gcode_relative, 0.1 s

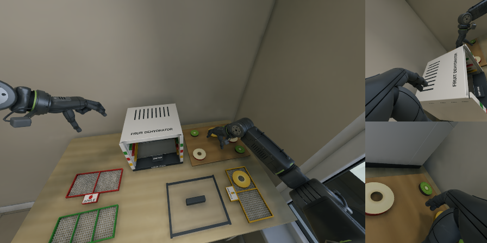R 582 -193 69, 0 0 -100, 83 55 0, 81, tips 13 -11 103, 20 88 105, 5 89 106, -8 34 55, -18 33 50. L 482 297 322, 14 -15 -98, -68 70 -21, 77, tips 13 6 104, 20 -84 105, 5 -84 105, -8 -33 55, -18 -33 50. Base. Camera 137 -2 618, 74 -3 -67, -4 -100 0

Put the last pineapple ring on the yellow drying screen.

T1 G91 G1 X7.8 Y-1.8 Z0.4 A0.0 B0.1 C-2.5 S80.6
